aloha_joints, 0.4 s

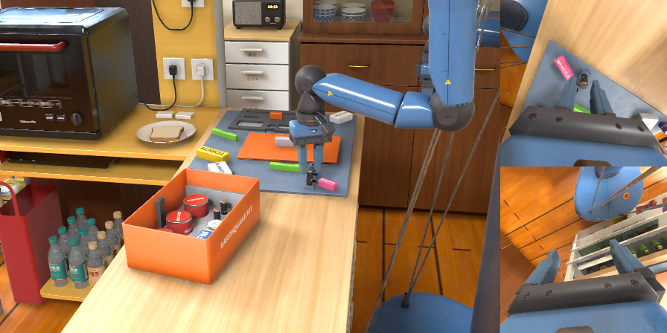R joints 1 -50 144 0 -94 -1, 145 -218 120, 0 0 -100, 0 100 0, 94. L joints 1 -13 116 0 -103 -54, 351 219 65, 0 0 -100, 80 59 0, 28. Torso joints 794. Base. Camera -119 1525 707, 40 -82 -42, -90 -43 -3
[0.013, -0.229, 2.016, 0.003, -1.790, -0.947, 0.30, 0.015, -0.876, 2.520, -0.004, -1.644, -0.015, 1.00, 0.794, 0.000, 0.000, 0.000]

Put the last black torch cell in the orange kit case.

[0.019, -0.227, 1.962, 0.008, -1.742, -0.951, 0.30, 0.013, -0.875, 2.520, -0.005, -1.644, -0.014, 1.00, 0.794, 0.000, 0.000, 0.000]
